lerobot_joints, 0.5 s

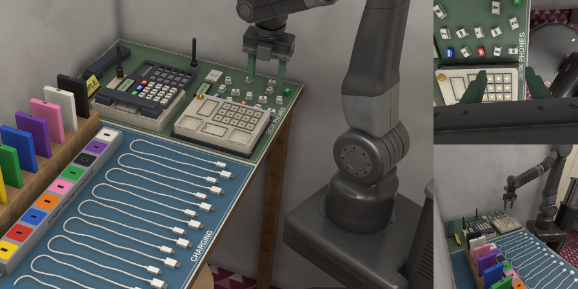R joints -3 13 109 -3 57 69, 396 -59 111, 3 -4 -100, -91 -42 -1, 59. Torso joints 373. Base. Camera -466 1027 1013, 53 -57 -63, -71 -70 3
{"j1.pos": -2.7, "j2.pos": 12.5, "j3.pos": 108.9, "j4.pos": -3.0, "j5.pos": 57.2, "j6.pos": 69.4, "grip.pos": 53, "t1.pos": 372.8, "forward.pos": 0.0, "left.pos": 0.0, "turn_left.pos": 0.0}

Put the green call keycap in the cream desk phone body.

{"j1.pos": 12.0, "j2.pos": 24.4, "j3.pos": 109.0, "j4.pos": -10.1, "j5.pos": 43.4, "j6.pos": 71.1, "grip.pos": 21, "t1.pos": 372.8, "forward.pos": -0.2, "left.pos": 0.0, "turn_left.pos": 0.0}
